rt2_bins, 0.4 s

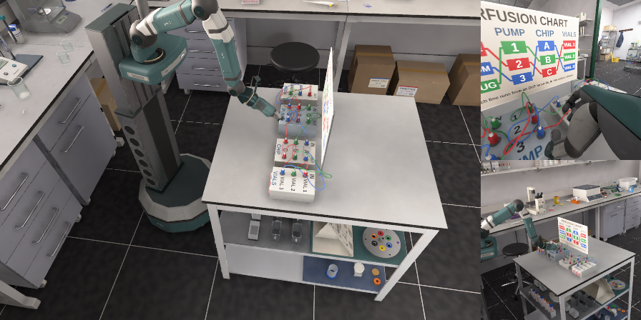R 655 70 135, 46 53 -72, 78 -62 4, 25, tips 16 19 107, 17 75 108, 6 44 74. Base. Camera 1007 -1030 1173, -30 58 -76, 91 41 -5

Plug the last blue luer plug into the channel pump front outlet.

0 97 91 118 142 108 105 188 128 128 128 128 128 128 128 128 128 128 128 128
